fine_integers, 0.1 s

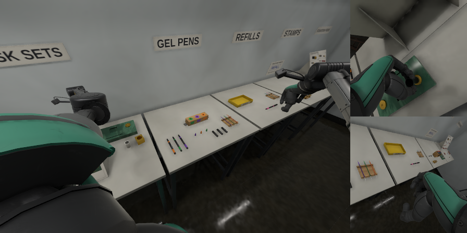R 728 -93 267, 0 -1 -100, 100 9 0, 26, tips 16 19 107, 16 76 108, 6 43 75, -10 40 66, -22 39 60. L 205 757 97, 18 28 -94, 52 78 34, 17, tips 15 -23 124, 24 -53 126, 6 -58 126, -10 -40 66, -21 -39 59. Base. Head 35 38. Camera 83 50 581, 63 45 -63, 57 -82 -2
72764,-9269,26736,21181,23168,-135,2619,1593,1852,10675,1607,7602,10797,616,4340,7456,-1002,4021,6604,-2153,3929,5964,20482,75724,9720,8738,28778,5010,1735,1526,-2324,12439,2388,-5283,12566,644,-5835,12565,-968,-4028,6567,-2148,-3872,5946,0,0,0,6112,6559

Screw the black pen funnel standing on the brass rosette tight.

72773,-9246,26730,21181,23168,-139,2676,1597,1844,10676,1580,7613,10802,618,4308,7407,-1006,4032,6562,-2129,3927,5967,20482,75826,9777,11808,27301,4761,155,1514,-3340,12264,2296,-5129,12404,644,-5409,12335,-968,-4028,6267,-2048,-3872,5646,-1,2,0,6112,6549
